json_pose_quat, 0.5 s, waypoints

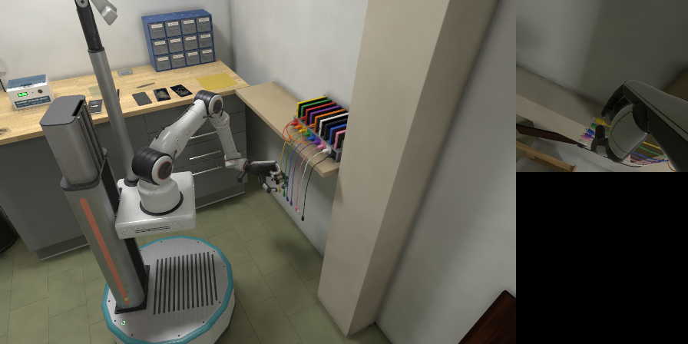R 596 178 622, 33 -92 -21, 94 33 2, 11, tips 25 44 154, 25 90 157, 9 62 105, -14 57 94, -30 55 85. Base. Camera 271 -1059 1728, 13 78 -61, 98 -18 -1
{"arm": {"position": [0.596, 0.178, 0.622], "rotation": [0.516, 0.458, 0.630, -0.356], "gripper": 0.011, "thumb": [0.025, 0.044, 0.154], "index": [0.025, 0.090, 0.157], "middle": [0.009, 0.062, 0.105], "ring": [-0.014, 0.057, 0.094], "little": [-0.030, 0.055, 0.085]}, "base": [0.000, 0.000, 0.000]}

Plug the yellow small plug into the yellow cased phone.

{"arm": {"position": [0.597, 0.177, 0.622], "rotation": [0.517, 0.457, 0.631, -0.356], "gripper": 0.004, "thumb": [0.025, 0.049, 0.154], "index": [0.025, 0.084, 0.157], "little": [-0.030, 0.055, 0.084]}}
